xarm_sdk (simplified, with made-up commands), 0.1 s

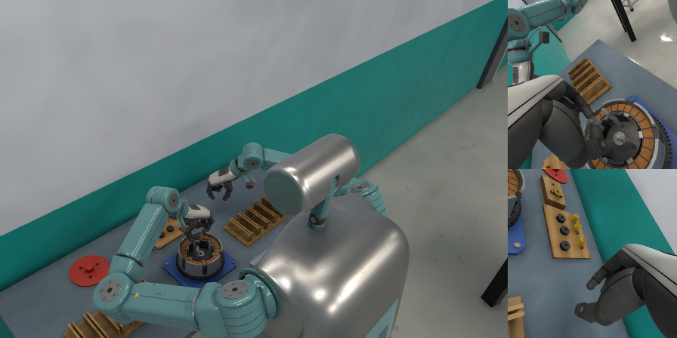R 562 -166 94, 6 -7 -100, 76 65 0, 14, tips 15 26 125, 16 67 125, 6 43 74. L 434 33 137, -8 0 -100, 0 100 0, 6, tips 18 -32 106, 18 -61 108, 6 -45 63. Base. Camera -261 653 1142, 50 -61 -62, -72 -69 9
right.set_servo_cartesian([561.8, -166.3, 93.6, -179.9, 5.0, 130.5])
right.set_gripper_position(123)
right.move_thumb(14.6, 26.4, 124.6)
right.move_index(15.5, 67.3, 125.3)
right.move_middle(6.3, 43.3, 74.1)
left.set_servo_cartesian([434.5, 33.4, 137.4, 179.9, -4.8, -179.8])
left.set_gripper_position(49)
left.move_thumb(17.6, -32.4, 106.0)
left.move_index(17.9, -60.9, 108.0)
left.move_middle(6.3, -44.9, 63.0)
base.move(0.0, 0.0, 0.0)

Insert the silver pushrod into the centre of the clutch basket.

right.set_servo_cartesian([561.8, -166.0, 93.6, -179.9, 5.0, 130.5])
right.set_gripper_position(128)
right.move_thumb(14.7, 26.0, 124.7)
right.move_index(14.7, 68.0, 125.9)
right.move_middle(6.2, 43.2, 74.2)
left.set_servo_cartesian([433.2, 33.0, 128.4, 179.8, -4.8, -180.8])
left.set_gripper_position(0)
left.move_thumb(17.6, -33.9, 104.7)
left.move_index(18.3, -57.3, 106.1)
left.move_middle(6.3, -45.0, 62.9)
